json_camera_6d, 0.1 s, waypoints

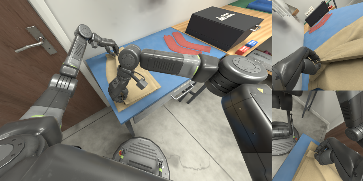R -63 41 459, 19 47 86, -86 50 -8, 0, tips 16 44 122, 20 59 126, 4 57 124, -13 56 122, -28 58 110. L -156 -262 665, 18 47 86, -84 53 -11, 2, tips 17 -44 122, 21 -61 125, 4 -60 125, -13 -59 122, -28 -61 110. Base. Head 15 48. Camera 603, -4 -55 -83
{"right": {"position": [-0.063, 0.041, 0.459], "rotation": [0.468, 0.728, -0.502, -0.863, 0.499, -0.080], "gripper": 0.000, "thumb": [0.016, 0.044, 0.122], "index": [0.020, 0.059, 0.126], "middle": [0.004, 0.057, 0.124], "ring": [-0.013, 0.056, 0.122], "little": [-0.028, 0.058, 0.110]}, "left": {"position": [-0.156, -0.262, 0.665], "rotation": [0.512, 0.705, -0.491, -0.839, 0.533, -0.110], "gripper": 0.002, "thumb": [0.017, -0.044, 0.122], "index": [0.021, -0.061, 0.125], "middle": [0.004, -0.060, 0.125], "ring": [-0.013, -0.059, 0.122], "little": [-0.028, -0.061, 0.110]}, "base": [0.000, 0.000, 0.000], "head": [0.262, 0.838]}

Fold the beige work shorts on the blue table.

{"right": {"position": [-0.063, 0.041, 0.460], "rotation": [0.467, 0.727, -0.504, -0.861, 0.503, -0.074], "gripper": 0.043, "thumb": [0.015, 0.016, 0.124], "index": [0.021, 0.076, 0.125], "middle": [0.004, 0.075, 0.126], "ring": [-0.013, 0.076, 0.121], "little": [-0.027, 0.074, 0.109]}, "left": {"position": [-0.156, -0.262, 0.666], "rotation": [0.513, 0.705, -0.490, -0.836, 0.539, -0.100], "gripper": 0.044, "thumb": [0.015, -0.016, 0.125], "index": [0.020, -0.076, 0.125], "middle": [0.004, -0.075, 0.126], "ring": [-0.013, -0.075, 0.122], "little": [-0.028, -0.076, 0.109]}, "base": [0.000, 0.001, 0.000], "head": [0.257, 0.832]}
